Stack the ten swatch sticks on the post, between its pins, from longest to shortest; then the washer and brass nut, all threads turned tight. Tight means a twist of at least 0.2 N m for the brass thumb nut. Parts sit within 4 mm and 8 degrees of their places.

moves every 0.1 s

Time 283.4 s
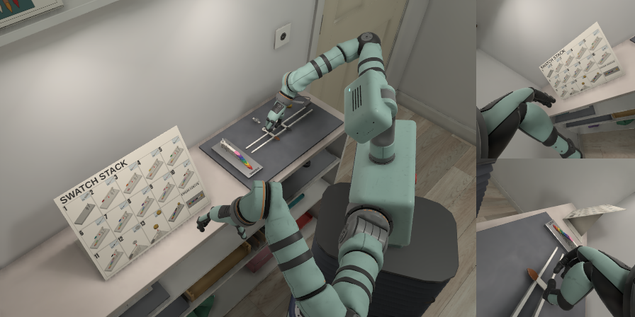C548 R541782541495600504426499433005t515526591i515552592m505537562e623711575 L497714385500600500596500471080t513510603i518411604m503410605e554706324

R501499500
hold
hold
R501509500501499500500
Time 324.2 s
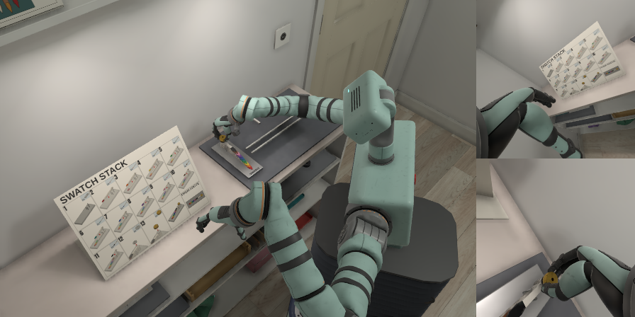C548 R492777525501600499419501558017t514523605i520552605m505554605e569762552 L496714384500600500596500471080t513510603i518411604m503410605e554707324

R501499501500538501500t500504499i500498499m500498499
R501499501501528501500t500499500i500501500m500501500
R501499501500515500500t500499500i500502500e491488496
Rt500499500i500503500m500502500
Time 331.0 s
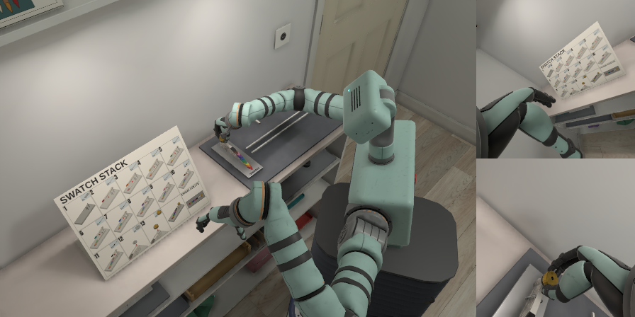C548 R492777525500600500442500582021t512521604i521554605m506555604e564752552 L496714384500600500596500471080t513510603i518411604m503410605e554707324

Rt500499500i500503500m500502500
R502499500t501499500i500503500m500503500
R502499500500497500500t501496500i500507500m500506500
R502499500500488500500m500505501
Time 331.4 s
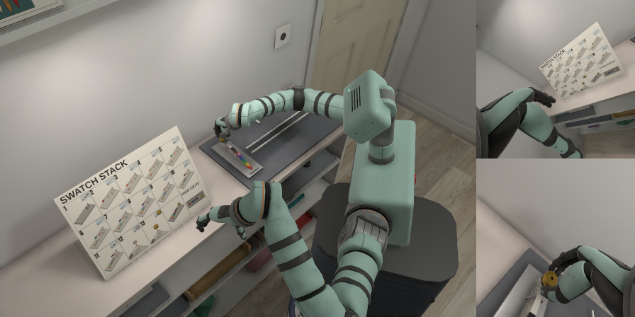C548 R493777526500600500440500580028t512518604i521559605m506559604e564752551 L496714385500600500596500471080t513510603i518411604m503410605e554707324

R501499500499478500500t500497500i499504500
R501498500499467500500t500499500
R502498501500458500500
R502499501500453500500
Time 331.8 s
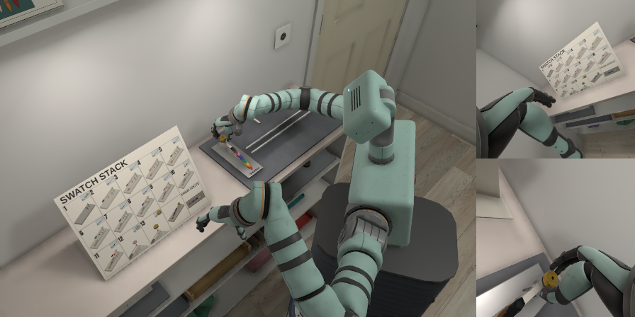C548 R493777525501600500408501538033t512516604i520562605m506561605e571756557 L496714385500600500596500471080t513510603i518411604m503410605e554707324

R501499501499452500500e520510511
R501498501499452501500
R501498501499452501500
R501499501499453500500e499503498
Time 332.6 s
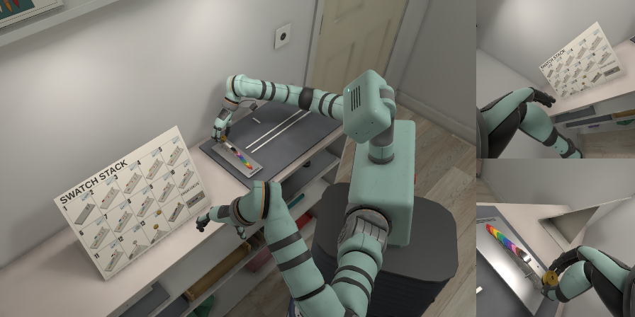C548 R493777526500600499434499425023t512521604i520557605m506557605e574758558 L496714385500600500596500471080t513510603i518411604m503410605e554707324

Rt500504500i500495500m500495500
Rt500504500i500495500
R502499500500503500500t500502499i500499499m500498499
R502499501500512500500t501508498i499497499m500496498
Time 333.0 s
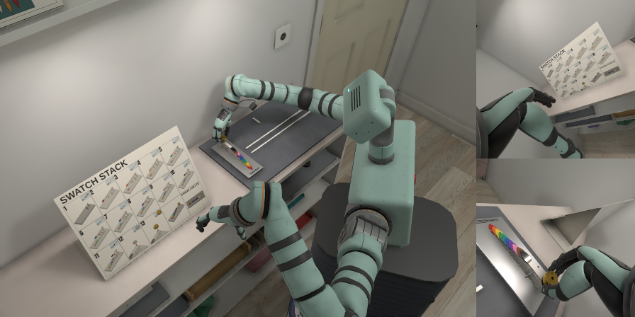C548 R492777525500600500433500426020t512522605i520555605m506555606e573758558 L496714385500600500596500471080t513510603i518411604m503410605e554707324

R502499501500522500500t502513496i499495498m500494497
R502499501500534500500i499494498e510505505
R501498500500543500500t502513496i499493498m499493497
R501498500500547500500t502512497
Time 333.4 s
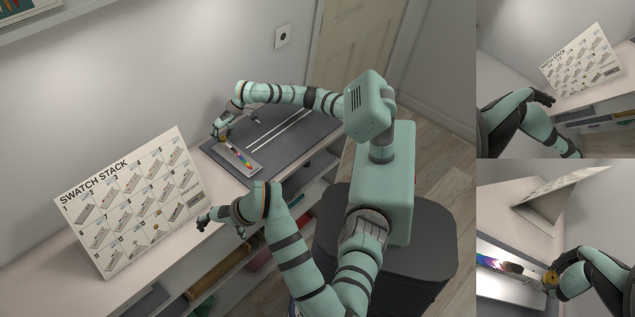C548 R493777526501600500404501472018t512524604i520555605m505554605e577759560 L496714385500600500596500471080t513510603i518411604m503410605e554707324

R501498500500547500500e495497499
R501498500500547500500
R501498500501548500500
R501498500501548500500
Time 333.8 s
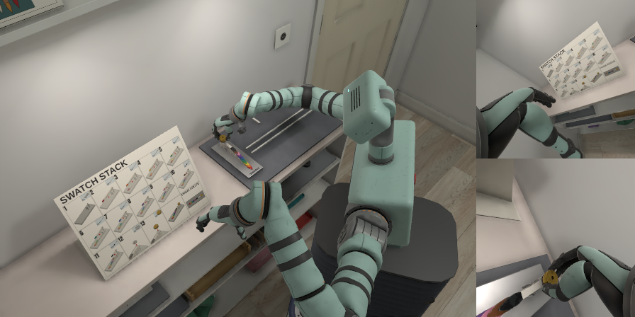C548 R493777525501600499410501543018t512524604i520555605m505554605e573756559 L496714385500600500596500471080t513510603i518411604m503410605e554707324

R501498500501546500500t502510498i499495499m500496499
R501498500501538501500t501503500i500498500m500499500e478493481
R501498501501528500500t500499500i500501500m500501500
R501498501500516500500i500502500m500502500
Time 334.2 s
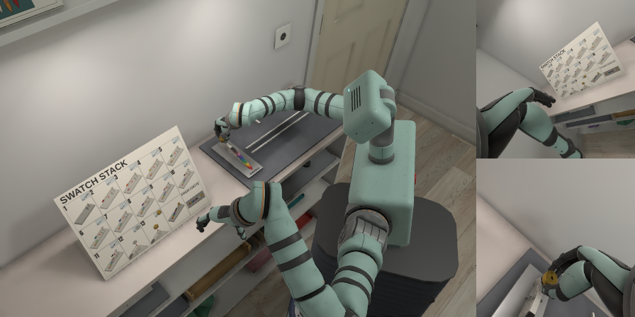C548 R493777526500600500442500582020t512522605i520555605m505554605e564752552 L496714384500600500596500471080t513510603i518411604m503410605e554706324

R501498500500505500500t500499500i500503500m500502500
Rt501499500i500503500m500503500
R501499500500498499500t501496500i500505500m500505500
R501499500500489500500t501495499m500505500
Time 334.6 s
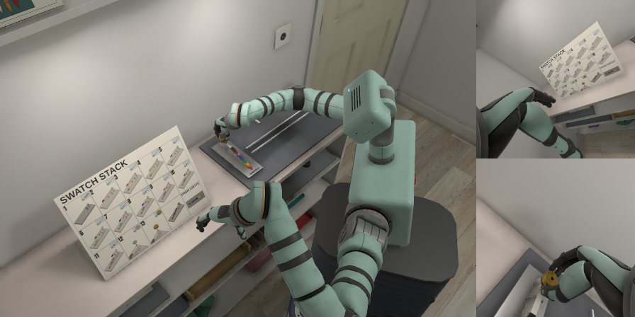C548 R492777525500600500441500581027t512519605i520560605m505558605e563751551 L496714385500600500596500471080t513510603i518411604m503410605e554707324

R502499500500478500500
R502498501500466500500t501498500
R502498501499457500500
R502499501499453501500
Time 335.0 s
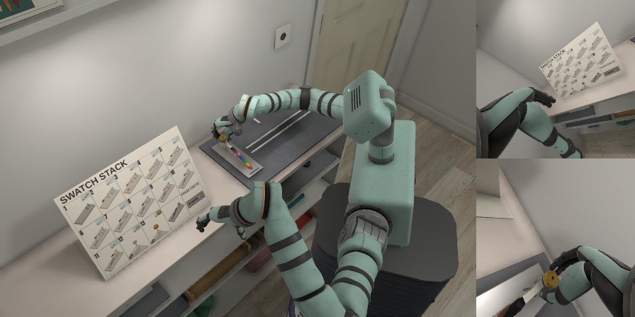C548 R493777525501600500407501538032t513516604i520562605m505561605e571756557 L496714385500600500596500471080t513510603i518411604m503410605e554707324

R501499501500452501500t500501500
R501498501500452501500
R501498501499453500500e507506502
R501498501499453500500
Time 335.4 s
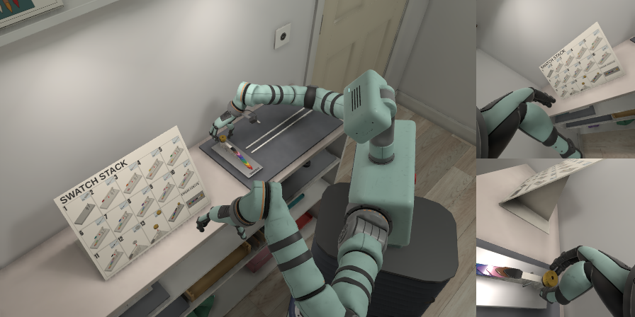C548 R493777525501600500406501467032t513517604i520562605m505561605e578758561 L496714385500600500596500471080t513510603i518411604m503410605e554707324

R501499500499454500500t500503500i500498500m500498500
R501498500499461501500t500505500i500495500m500495500
R501498500499471501500
R501498500500484500500t500504500i500495500m500495500
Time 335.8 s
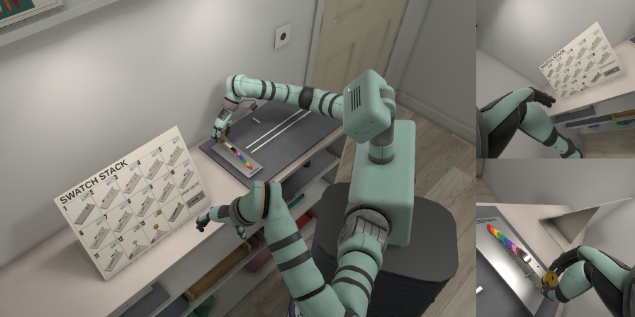C548 R493777525500600499435499424023t513521604i520557605m505557605e574758558 L496714385500600500596500471080t513510603i518411604m503410605e554707324

Rt500504500i500495500m500495500
Rt500504500i500499500m501500500
Rt500501500i500499500m501500500
R501499501500502500500t500505499i499497499m500497499
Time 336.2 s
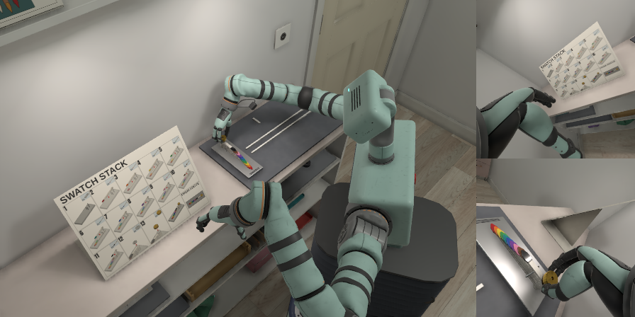C548 R493777525500600500436500423021t513523605i520556606m506556605e573757558 L496714385500600500596500471080t513510603i518411604m503410605e554707324

R501499501500511500500t501510497i499494498m500494498
R502499501500523500500t501513496i499493498m499493497e509506504
R502499501500535500500
R501499501500543500500i499492498m500493497
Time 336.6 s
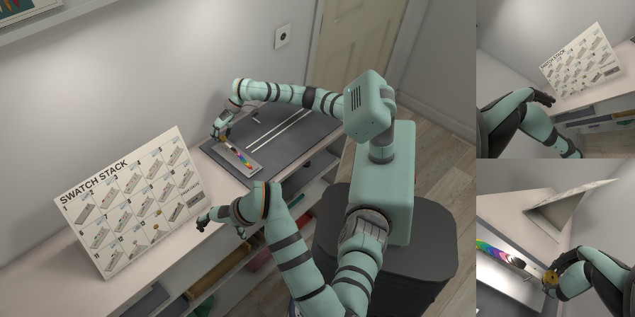C548 R493777526501600500410500456018t512524604i520555605m505554605e577758560 L496714385500600500596500471080t513510603i518411604m503410605e554707324

R501499500500546500500m500493498e503498503
R501498500500547500500t502512497m500494498
R501499500500547500500
R501499500500548500500e481495488
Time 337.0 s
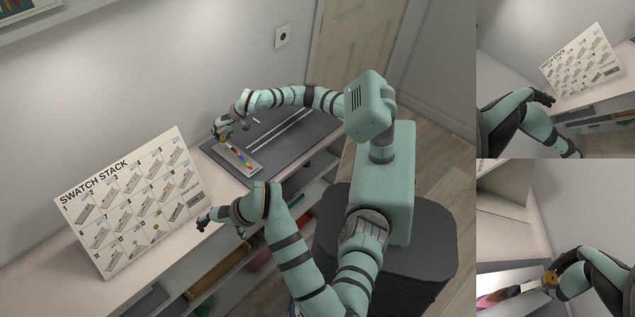C548 R493777526501600500403501525018t513524604i520555605m505554605e576756560 L496714385500600500596500471080t513510603i518411604m503410605e554706324

R501498500500548500500
R501498500500546500500t502510498i499495499m500496499
R501498500501539500500t501503500i500498500m500499500
R501498501501529500500t500500499i500501500m500501500
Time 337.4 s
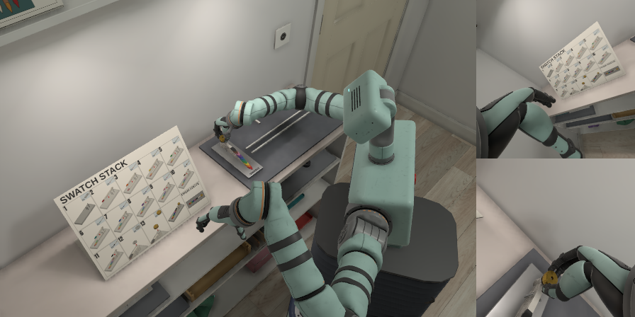C548 R493777526500600500437500578019t512523605i520555605m505554605e566752553 L496714384500600500596500471080t513510603i518411604m503410605e554706324

R501498501500515500500t500499500i500502500m500502500
Rt501499500i500503500m500502500
R502499500t501499500i500503500m500503500
R502499500500498500500t501497500i500505500m500505500
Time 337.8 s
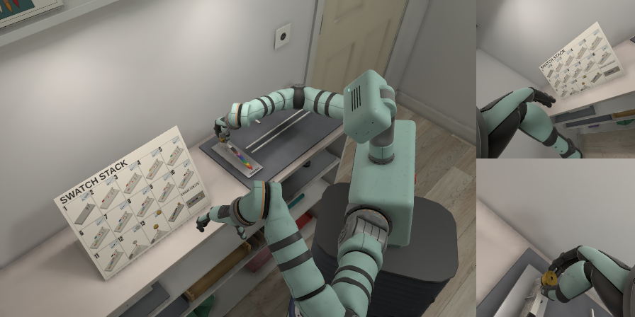C548 R493777526500600500443500582024t512520605i520558605m505556605e563751552 L496714385500600500596500471080t513510603i518411604m503410605e554707324

R501499500500489500500t501496500m500505500
R501499500500478500500m500504500
R502499500500467500500t500498500
R502499501499458500500
